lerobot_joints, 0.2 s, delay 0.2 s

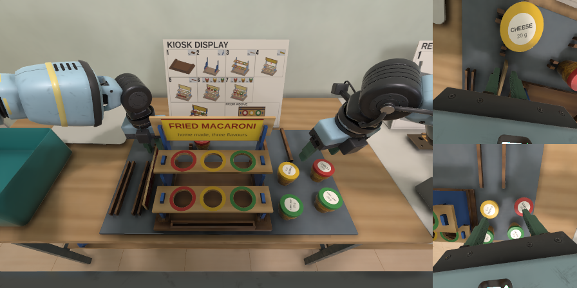R joints 122 58 -100 121 -95 79 -132, 460 -256 147, 17 4 -98, 25 -97 0, 74. L joints 120 33 -114 88 96 -69 55, 548 194 53, 0 0 -100, 3 -100 0, 23. Torso joints 434. Base. Head 0 50. Camera 176 0 520, 64 0 -77, 0 -100 0
{"right_j1.pos": 122.4, "right_j2.pos": 58.5, "right_j3.pos": -99.9, "right_j4.pos": 120.6, "right_j5.pos": -94.8, "right_j6.pos": 78.9, "right_j7.pos": -131.6, "right_grip.pos": 67, "left_j1.pos": 119.6, "left_j2.pos": 32.5, "left_j3.pos": -114.2, "left_j4.pos": 87.9, "left_j5.pos": 96.4, "left_j6.pos": -69.1, "left_j7.pos": 54.9, "left_grip.pos": 21, "t1.pos": 433.7, "forward.pos": 0.0, "left.pos": 0.0, "turn_left.pos": 0.0, "pan.pos": 0.0, "tilt.pos": 50.0}

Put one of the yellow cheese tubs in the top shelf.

{"right_j1.pos": 122.4, "right_j2.pos": 58.5, "right_j3.pos": -99.9, "right_j4.pos": 120.6, "right_j5.pos": -94.8, "right_j6.pos": 78.9, "right_j7.pos": -131.6, "right_grip.pos": 67, "left_j1.pos": 119.4, "left_j2.pos": 32.5, "left_j3.pos": -114.3, "left_j4.pos": 87.9, "left_j5.pos": 96.1, "left_j6.pos": -68.9, "left_j7.pos": 55.0, "left_grip.pos": 21, "t1.pos": 433.7, "forward.pos": 0.0, "left.pos": -0.1, "turn_left.pos": 0.0, "pan.pos": 0.0, "tilt.pos": 50.0}
